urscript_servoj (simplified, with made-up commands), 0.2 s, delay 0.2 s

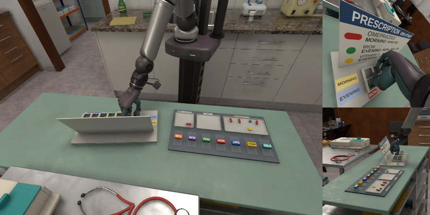R joints -13 46 -15 102 31 -4 -11, 614 -9 865, 1 0 -100, 96 -27 1, 8, tips 18 31 107, 18 64 108, 7 44 74, -9 40 66, -22 39 59. Torso joints 706. Base. Camera 988 385 1414, -61 -38 -69, -50 87 -4
servoj([-0.2207, 0.8110, -0.2613, 1.7836, 0.5478, -0.0673, -0.1876])
rq_move(233)
set_thumb([0.018, 0.031, 0.107])
set_index([0.018, 0.064, 0.108])
set_middle([0.007, 0.044, 0.074])
set_ring([-0.009, 0.040, 0.066])
set_little([-0.022, 0.039, 0.059])
set_torso([0.706])
set_base([0.000, 0.000, 0.0000])

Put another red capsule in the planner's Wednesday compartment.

servoj([-0.8440, 0.8837, -0.6769, 1.9149, 0.8537, 0.0085, 0.0328])
set_thumb([0.018, 0.030, 0.107])
set_little([-0.021, 0.039, 0.059])
set_base([0.000, 0.000, -0.0001])
